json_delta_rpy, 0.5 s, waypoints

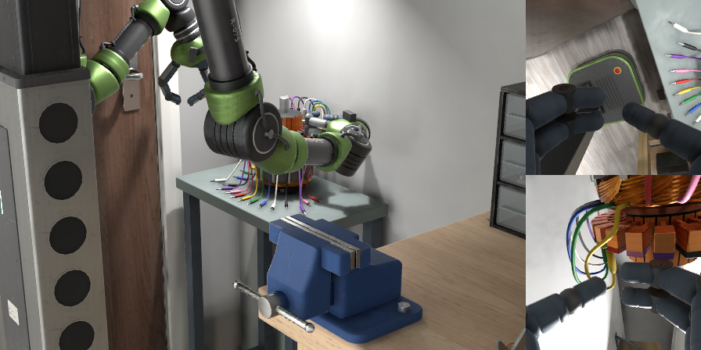R 584 107 173, 13 99 6, -99 13 3, 10, tips 0 -14 130, 12 13 130, -12 13 131. L 334 273 209, -18 8 -98, 86 -47 -19, 13, tips 0 16 130, 12 -14 131, -12 -14 131. Base. Camera -619 -1354 672, 55 77 -32, 81 -59 -1

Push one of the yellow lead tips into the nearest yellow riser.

{"right": {"position": {"x": -21.1, "y": -24.9, "z": 26.3}, "thumb": {"thumb_x": 0.0, "thumb_y": -0.6, "thumb_z": 0.3}, "index": {"index_x": 0.0, "index_y": 0.3, "index_z": 0.0}, "middle": {"middle_x": 0.0, "middle_y": 0.2, "middle_z": 0.0}}, "left": {"position": {"x": 0.0, "y": -0.1, "z": -0.2}, "thumb": {"thumb_x": 0.0, "thumb_y": 0.2, "thumb_z": 0.4}, "index": {"index_x": 0.0, "index_y": -0.1, "index_z": -0.1}, "middle": {"middle_x": 0.0, "middle_y": -0.1, "middle_z": -0.1}}, "base": {"forward": 0.2, "left": 0.0, "turn_left": 0.0}}
